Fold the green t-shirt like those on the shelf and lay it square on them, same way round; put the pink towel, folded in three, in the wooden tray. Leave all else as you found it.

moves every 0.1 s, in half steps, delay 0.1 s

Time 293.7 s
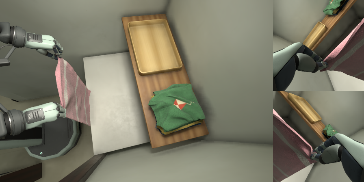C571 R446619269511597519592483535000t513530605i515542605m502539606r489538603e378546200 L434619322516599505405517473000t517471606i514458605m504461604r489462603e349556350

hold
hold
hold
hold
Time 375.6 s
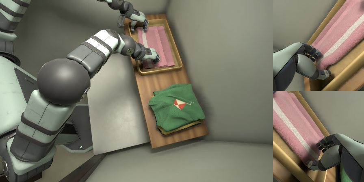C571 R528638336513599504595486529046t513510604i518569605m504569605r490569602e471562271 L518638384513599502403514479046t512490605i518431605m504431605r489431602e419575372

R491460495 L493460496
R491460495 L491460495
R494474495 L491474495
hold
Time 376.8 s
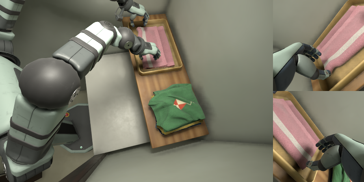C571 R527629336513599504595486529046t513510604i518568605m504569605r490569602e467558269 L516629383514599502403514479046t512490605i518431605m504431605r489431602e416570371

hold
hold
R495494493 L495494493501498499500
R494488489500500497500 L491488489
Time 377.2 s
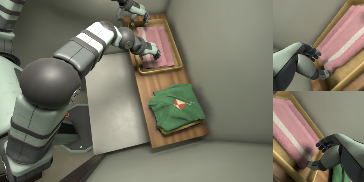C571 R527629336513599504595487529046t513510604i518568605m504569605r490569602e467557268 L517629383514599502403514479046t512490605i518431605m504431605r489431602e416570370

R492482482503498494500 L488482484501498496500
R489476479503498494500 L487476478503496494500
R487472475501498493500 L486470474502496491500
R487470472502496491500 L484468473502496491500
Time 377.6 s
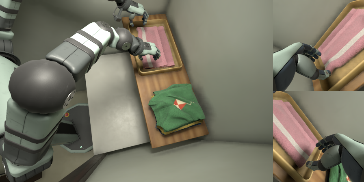C571 R525625333516598505594483530046t513510604i518568605m504569605r490569602e465553264 L514625380517598504404517477046t512490605i518431605m504431605r489431602e412567370

R486472474502496491500 L484472475504496493500
R487476478503498494500 L487476478503498494500
R492482482501500496500 L491482484501498496500
R495488488 L494488489500498497500
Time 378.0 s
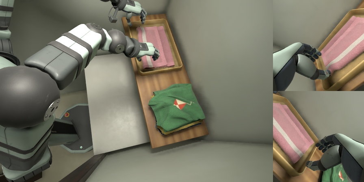C571 R523620328522597507592477531046t513510604i518568605m504569605r490569602e462549259 L512620376522597506406523476046t512490605i518431605m504431605r489431602e408563370

R497494495501500499500 L495492493
L498496496
hold
hold
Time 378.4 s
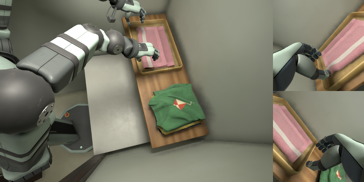C571 R522619327523597508592476531046t513510604i518568605m504569605r490569602e462549258 L511619375523597506406524475046t512490605i518431605m504431605r489431602e408563369

R498496493t500498500i500502500m500502500r500502500 L498496496t500502500i500498500m500498500r500497500
R498494490500498500500t500495500i500505500m500505500r500505500 L498494493t500506500i500495500m500494500r500494500
R498492487t500491500i500509500m500508500r500508500 L498490490501498499500t500509500i500491500m500491500r500491500
R499490483t500489500i500511500m500510500r500510500 L498490487t500511500i500489500m500489500r500489500
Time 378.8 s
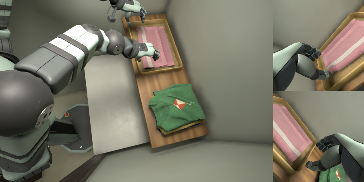C571 R522618326523597508592476532054t513506605i518573605m503573605r490573602e462548257 L511618374523597507406524474056t512495605i518427605m504426605r489426602e408562369

R499488480500498500500t500488500i500509501m500511500r500511500 L498488485t500512499i500491500m500489500r500489500
R499486480t500489499i500510500m500512500r500511500 L499486483t500511499i500489499m500489500r500489500
R500486479500498500500t500491499m500510500r500510500 L499484483500498500500t500509499i500492499m500491500r500491500
R500486479500498500500i500506499r500506500 L499484483i500494499
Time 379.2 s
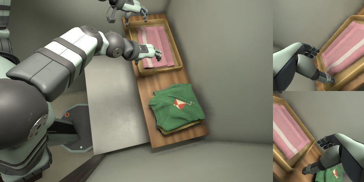C571 R522615322523597508591476533080t513493604i518586605m503587605r490587602e461546252 L511615371523597507407524474081t512508604i518413605m504413605r489412603e408560367

R499484477r500503500 L499486483500498500500
R499486477500498500500 L498486485500498500500
R500488482 L499488486
R501488484 L498488487
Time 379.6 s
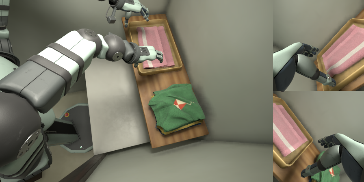C571 R523613319523597508591476534080t513490603i518587605m503589605r490590602e461545249 L511613368523597507407524472081t512510603i518411604m504411605r489410603e408559365

R499492489 L498490490500498500500
R497494492500498500500 L498494493
R497496495
hold
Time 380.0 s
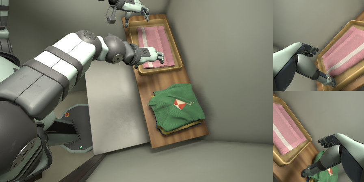C571 R523611317523597508590476535080t513490603i518587605m503589605r490590602e461544246 L511611367523597507407524471081t512510603i518411604m504411605r489410603e408558364

R499498499
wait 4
L499498499
hold
hold
hold
B496501497
B485505488
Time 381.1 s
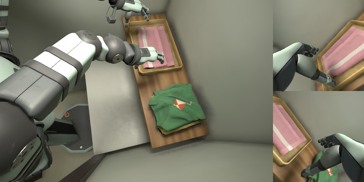C571 R523611317523597509590476535080t513490603i518587605m503589605r490590602e461544246 L511611367523597507407524472081t512510603i518411604m504411605r489410603e408558364

B470510476
B457514467
B451516462
B451516462
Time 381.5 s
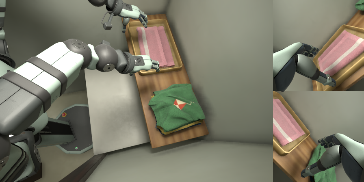C571 R512611303523597507593476528080t513490603i518587605m503590605r490590602e440544235 L505612354523597505405524479081t512510603i518411604m504411605r489410603e399558358

B456515466
B468511474
B484505486
hold
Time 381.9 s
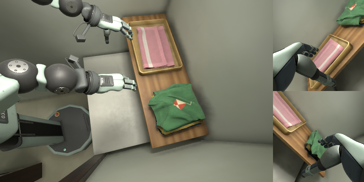C571 R495610288524597505595475519080t513490603i518587605m503590605r490590602e423544229 L492610339525597503404525488081t512510603i518411604m504411605r489410603e393558354

R513506501
hold
hold
hold
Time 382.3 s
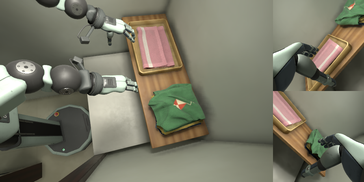C571 R499612289523597504595477519080t513490603i518587605m503590605r490590602e424544229 L496612340523597503404524488081t512510603i518411604m504411605r489410603e393558354

hold
hold
hold
hold
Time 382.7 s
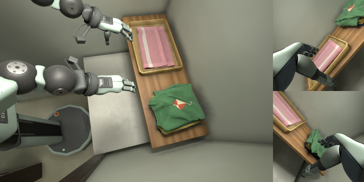C571 R496611288524597505595476519080t513490603i518587605m503590605r490590602e423544229 L494611339524597503404525488081t512510603i518411604m504411605r489410603e392558354

hold
hold
hold
hold
